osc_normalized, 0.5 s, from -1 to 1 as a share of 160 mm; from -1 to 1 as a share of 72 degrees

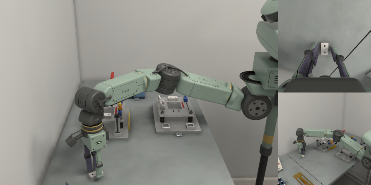R 780 338 33, 0 0 -100, -60 80 0, 40. Base. Camera 537 1150 669, 11 -91 -40, -99 -12 -1

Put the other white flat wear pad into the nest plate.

[0.000, -0.001, -0.062, 0.000, 0.000, 0.000, 0.33, 0.000, 0.000, 0.000]
